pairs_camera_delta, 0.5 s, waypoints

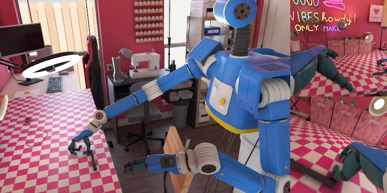R -336 303 1203, 0 100 -9, -94 -3 -33, 17, tips 17 24 106, 17 69 108, 6 44 75. L -10 238 791, -54 42 74, 84 13 53, 96, tips 15 12 123, 21 -106 124, 4 -106 125. Base. Camera 736, -3 -92 -38

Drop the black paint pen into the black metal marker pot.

R: position x=+28 y=-40 z=-11 rotation rx=+0.1 ry=+0.3 rz=-0.7 grip=+1 thumb thumb_x=-1 thumb_y=+0 thumb_z=+0 index index_x=+0 index_y=+0 index_z=+0 middle middle_x=+0 middle_y=+0 middle_z=+0 | L: position x=+0 y=+0 z=+0 rotation rx=+0.0 ry=+0.0 rz=+0.0 | base forward=+0 left=+0 turn_left=+0.0
